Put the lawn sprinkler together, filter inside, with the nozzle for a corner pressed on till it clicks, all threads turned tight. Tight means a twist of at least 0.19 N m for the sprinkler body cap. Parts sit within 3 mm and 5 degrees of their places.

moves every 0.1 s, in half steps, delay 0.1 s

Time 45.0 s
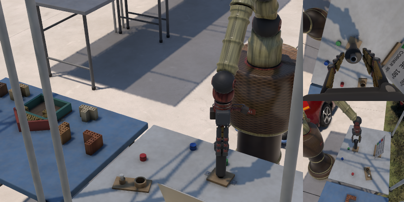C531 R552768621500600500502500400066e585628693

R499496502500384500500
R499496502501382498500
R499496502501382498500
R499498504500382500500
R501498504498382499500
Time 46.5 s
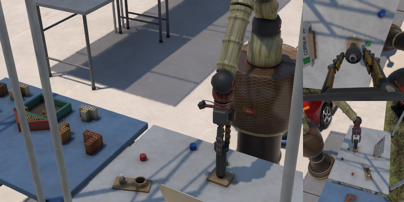C531 R552768621500600500535500594063e585628693

R499496504
hold
Re495496488
R499496504500506500492
R499496504500534500500
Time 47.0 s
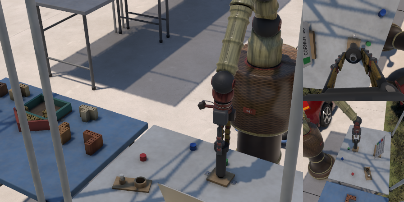C531 R552768621500600500536500593054e585628693

R499496504499566502500
R499496504500592500500
R499496504500608500500
R499496504499616502500
R499496504500618500500
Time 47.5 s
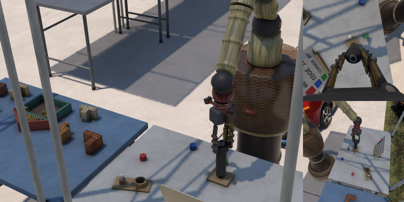C531 R552768621500600500584500554054e585627692

R499496504500618500500
R499496504500618500500
R499496502500618500500
R501496502502618501500
R501496502502618501500
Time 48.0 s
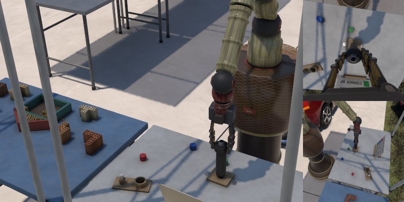C531 R552768621500600500588500452054e585627693

R499496502502618501500
R499496502502616501500
R499496502502616501500
R499496502502618501500
R499496502502618501500
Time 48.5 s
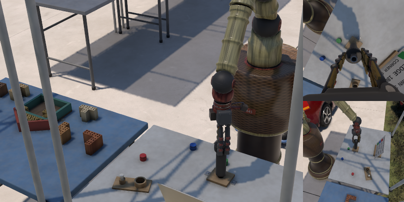C531 R552768622500600499500499400054e585627693

R499496502502618501500
R499496502502618501500
R499496502501618498500
R499496502501616498500
R499496502501604498500
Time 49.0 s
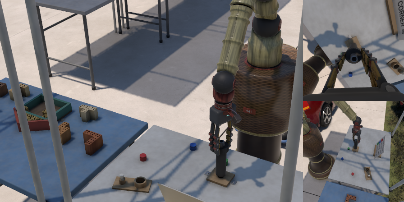C531 R552768622499600500412499453054e585627693

R499496502501584498500
R499496502501550498500
hold
hold
hold
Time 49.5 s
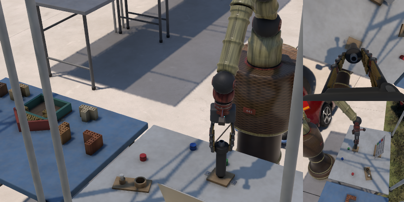C531 R552768622499600500401499513054e585628692

R498496501501500498512
Re493502488
hold
hold
hold
hold
